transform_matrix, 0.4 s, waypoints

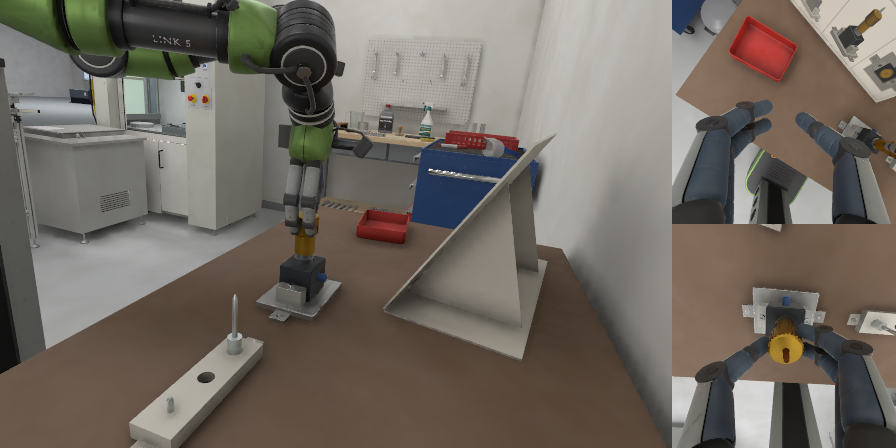R 557 78 122, 1 -1 -100, 13 -99 1, 27, tips 0 -22 145, 12 22 146, -12 23 146. L 488 351 218, 40 13 -91, 45 -89 7, 25, tips 0 22 145, 12 -21 146, -12 -21 146. Base. Camera 747 -446 296, -26 92 -30, 95 29 8
right matrix: 0.992 0.128 0.006 0.557 0.128 -0.992 -0.010 0.078 0.005 0.011 -1.000 0.122; gripper: 0.027; thumb: 0.000 -0.022 0.145; index: 0.012 0.022 0.146; middle: -0.012 0.023 0.146
left matrix: 0.798 0.448 0.403 0.488 0.436 -0.891 0.128 0.351 0.416 0.073 -0.906 0.218; gripper: 0.025; thumb: 0.000 0.022 0.145; index: 0.012 -0.021 0.146; middle: -0.012 -0.021 0.146
base: 0.000 0.000 0.000

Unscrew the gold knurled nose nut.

right matrix: 0.444 0.895 0.042 0.555 0.895 -0.445 0.021 0.078 0.037 0.029 -0.999 0.124; gripper: 0.013; thumb: 0.000 -0.007 0.140; index: 0.012 0.010 0.143; middle: -0.012 0.012 0.143
left matrix: 0.798 0.448 0.402 0.488 0.436 -0.891 0.128 0.351 0.416 0.073 -0.907 0.218; thumb: 0.000 0.023 0.146; index: 0.012 -0.022 0.147; middle: -0.012 -0.022 0.147
base: 0.000 0.000 -0.001
